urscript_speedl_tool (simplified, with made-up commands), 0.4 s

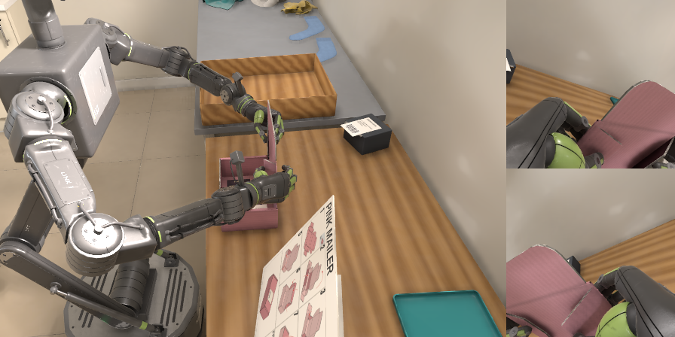R 34 692 857, 2 34 94, 100 3 -3, 43, tips 16 16 124, 21 74 126, 5 74 125, -12 75 122, -27 77 109. L 30 692 1002, 5 34 -94, -100 2 -4, 3, tips 15 -32 123, 22 -50 125, 5 -50 124, -12 -51 120, -27 -56 109. Base. Camera 1639, -2 62 78, 100 3 0

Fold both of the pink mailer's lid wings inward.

right: speedl(in_tool([-0.036, -0.011, -0.130, 0.03, -0.03, 0.02]), a=5)
right: rq_move(142)
right: set_thumb([-0.001, -0.003, -0.001])
right: set_index([0.000, 0.000, 0.000])
right: set_middle([0.000, 0.000, 0.000])
right: set_ring([0.000, 0.000, 0.000])
right: set_little([0.000, 0.000, 0.000])
left: speedl(in_tool([0.001, 0.001, 0.001, 0.00, 0.00, 0.00]), a=5)
left: rq_move(255)
left: set_thumb([0.001, 0.001, 0.000])
left: set_index([0.002, 0.000, 0.000])
left: set_middle([0.000, 0.000, 0.000])
left: set_ring([-0.001, 0.001, 0.000])
left: set_little([0.000, 0.000, 0.000])
set_base([0.000, 0.000, 0.000])
